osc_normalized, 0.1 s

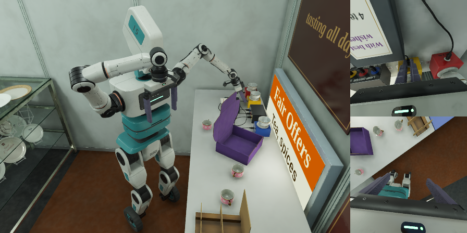R 353 -119 439, 0 0 -100, 0 -100 0, 128. L 202 813 45, 34 34 -88, -67 74 3, 10. Base. Camera 1054 -652 1030, -62 54 -57, 67 74 -3

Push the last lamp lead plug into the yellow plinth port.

[0.000, 0.000, 0.000, 0.000, 0.000, 0.000, -1.00, 0.000, 0.000, 0.000, 0.000, 0.000, 0.000, 0.61, 0.000, 0.000, 0.000]
